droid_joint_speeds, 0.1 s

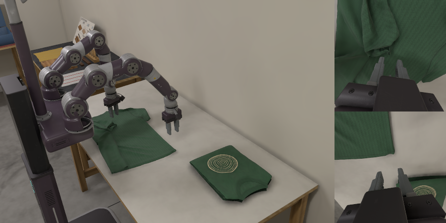R joints 9 45 25 73 0 37 -99, 523 -261 159, 0 0 -100, 100 0 0, 37. L joints 3 56 2 121 16 1 85, 384 207 96, -1 -1 -100, 97 25 -1, 30. Torso joints 823. Base. Camera -257 -1529 1137, 44 74 -50, 84 -54 -6

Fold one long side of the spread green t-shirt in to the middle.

[0.00, -0.01, 0.00, 0.01, 0.00, -0.01, 0.00, 0.60, -0.10, -1.34, 2.56, -1.33, 0.35, 0.12, -0.55, 0.68, 0.000, 0.000, 0.000, 0.00]
